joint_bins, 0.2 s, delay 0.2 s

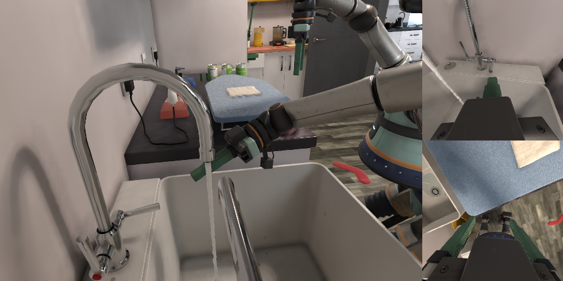R joints 142 -14 -119 43 -27 104 -128, 406 66 1104, 0 0 -100, 0 -100 0, 80. L joints -25 123 8 102 -140 56 -76, 542 571 966, 64 65 -40, 71 -70 0, 0. Torso joints 203. Camera 310 971 1262, 39 -81 -43, -91 -41 -6

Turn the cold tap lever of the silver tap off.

128 128 128 127 128 128 128 255 118 127 130 122 120 124 134 2 128
